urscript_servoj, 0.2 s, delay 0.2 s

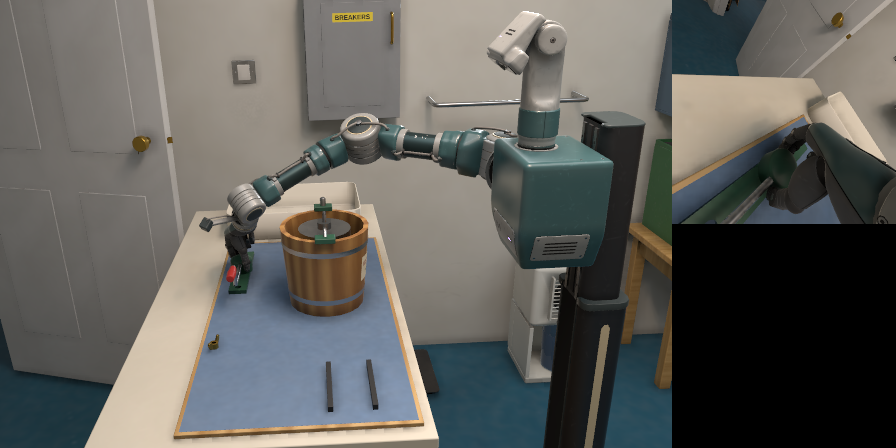R joints 95 32 -123 60 71 -75 97, 682 -334 43, -11 -6 -99, 45 -89 1, 52, tips 15 13 124, 24 80 125, 7 80 125, -10 41 65, -21 39 59. Torso joints 661. Base. Camera 482 1147 729, -3 -93 -37, -100 5 -3
servoj([1.6645, 0.5520, -2.1403, 1.0421, 1.2344, -1.3169, 1.6882])
rq_move(116)
set_thumb([0.015, 0.013, 0.124])
set_index([0.024, 0.080, 0.125])
set_middle([0.007, 0.080, 0.125])
set_ring([-0.010, 0.041, 0.065])
set_little([-0.021, 0.039, 0.059])
set_torso([0.661])
set_base([0.000, 0.000, 0.0000])

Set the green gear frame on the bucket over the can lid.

servoj([1.6608, 0.5515, -2.1404, 1.0436, 1.2325, -1.3150, 1.6927])
rq_move(168)
set_thumb([0.019, 0.053, 0.112])
set_index([0.022, 0.060, 0.121])
set_middle([0.006, 0.061, 0.119])
set_ring([-0.010, 0.041, 0.062])
set_little([-0.021, 0.039, 0.057])
set_base([0.000, 0.000, -0.0001])
